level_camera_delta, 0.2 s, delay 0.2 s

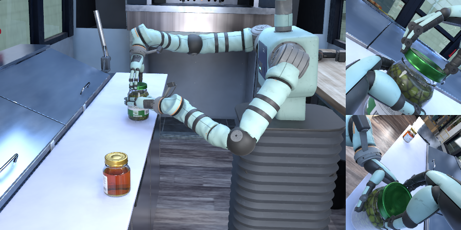R -129 384 1467, 0 100 0, -22 0 -97, 63, tips 12 2 104, 18 78 105, 4 77 105. L -126 440 1469, -32 15 94, 95 0 32, 80, tips 12 6 104, 17 -89 104, 3 -85 106. Camera 1434, 1 33 95, 100 -2 0

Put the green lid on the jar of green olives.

R501502501500585500485t502536494i499474498m501487499 L500499499500482500485t501464501i500520504m500515500
